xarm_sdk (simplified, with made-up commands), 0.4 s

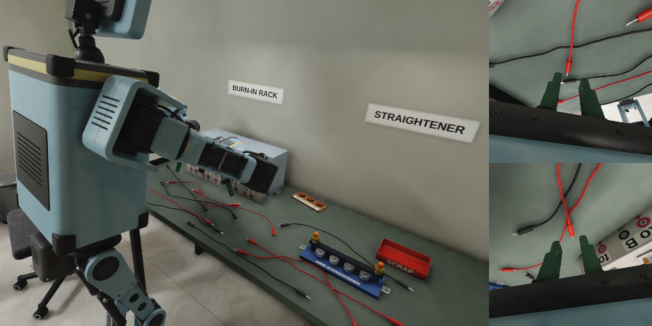R 438 -168 77, 25 -19 -95, 59 80 0, 28. L 417 148 86, -22 21 -95, -71 -70 2, 28. Base. Camera -321 -797 641, 73 55 -40, 62 -78 7
right.set_servo_cartesian([438.0, -167.8, 76.7, -179.7, 18.0, 143.6])
right.set_gripper_position(220)
left.set_servo_cartesian([416.8, 148.2, 85.9, 179.1, 17.6, -45.6])
left.set_gripper_position(213)
base.move(0.0, 0.0, 0.0)

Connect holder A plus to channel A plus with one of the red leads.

right.set_servo_cartesian([438.3, -167.2, 68.9, -180.1, 18.3, 143.0])
left.set_servo_cartesian([417.2, 151.0, 68.3, 179.8, 17.6, -41.4])
